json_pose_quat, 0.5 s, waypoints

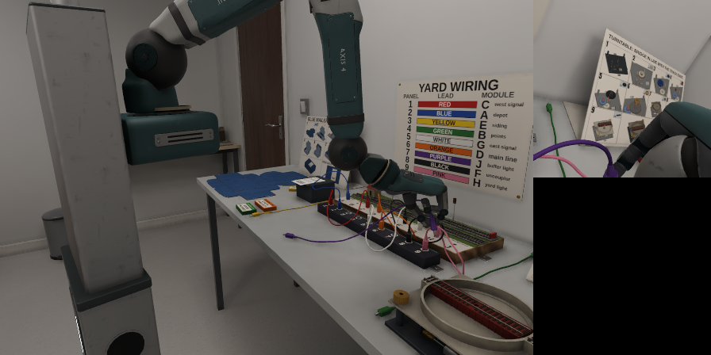R 477 -352 147, 37 -10 -92, 52 -80 29, 1, tips 15 36 124, 16 58 126, 7 45 64. Base. Camera -174 -684 417, 56 79 -24, 81 -59 -4
{"arm": {"position": [0.477, -0.352, 0.147], "rotation": [0.106, 0.935, 0.297, 0.163], "gripper": 0.001, "thumb": [0.015, 0.036, 0.124], "index": [0.016, 0.058, 0.126], "middle": [0.007, 0.045, 0.064]}, "base": [0.000, 0.000, 0.000]}

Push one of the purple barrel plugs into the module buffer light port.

{"arm": {"position": [0.512, -0.363, 0.144], "rotation": [-0.003, 0.941, 0.093, 0.326], "gripper": 0.000, "thumb": [0.017, 0.043, 0.122], "index": [0.016, 0.051, 0.124], "middle": [0.007, 0.045, 0.063]}}
